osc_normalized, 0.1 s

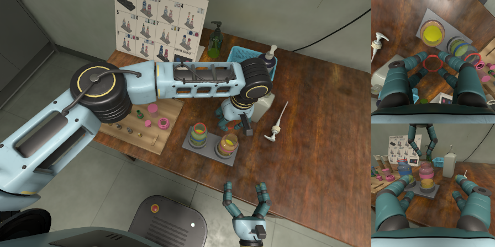R 324 -190 131, 94 33 -7, 33 -94 -1, 81, tips 18 -49 131, 19 49 131, -19 49 131, -19 -49 131. L 496 -89 172, 0 0 -100, -49 87 0, 19, tips 19 17 131, 19 -18 131, -19 -19 131, -19 18 131. Base. Camera 211 -41 711, 39 14 -91, 36 -93 1

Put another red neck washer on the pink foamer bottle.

[0.000, 0.000, 0.000, 0.000, 0.000, 0.000, -0.46, 0.000, 0.000, 0.000, 0.000, 0.000, 0.000, 0.000, 0.000, 0.000, 0.000, 0.000, 0.000, -0.059, -0.032, -0.018, 0.001, -0.006, 0.000, 0.92, 0.000, 0.000, 0.000, 0.000, 0.000, 0.000, 0.000, 0.000, 0.000, 0.000, 0.000, 0.000, 0.000, 0.000, 0.000]
